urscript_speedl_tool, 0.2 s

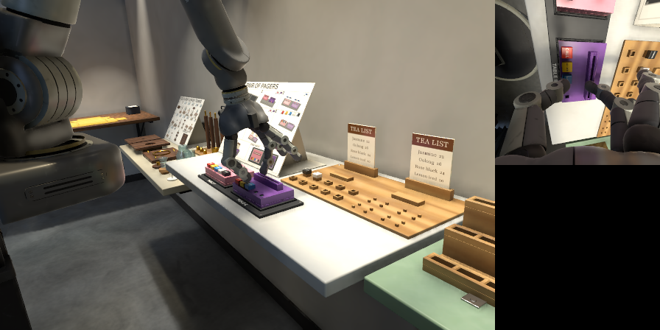R 0 253 800, 17 98 9, 86 -19 48, 26, tips 0 -26 176, 30 109 168, 0 24 177, -30 109 168. Base. Camera 327, -2 29 96, 100 7 0

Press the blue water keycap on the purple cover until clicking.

speedl(in_tool([-0.002, 0.013, 0.066, -0.06, 0.00, 0.00]), a=5)
rq_move(210)
set_thumb([0.000, 0.000, 0.000])
set_index([0.000, 0.030, -0.025])
set_middle([0.000, 0.000, 0.000])
set_ring([0.000, 0.031, -0.024])
set_base([0.000, 0.000, 0.00])
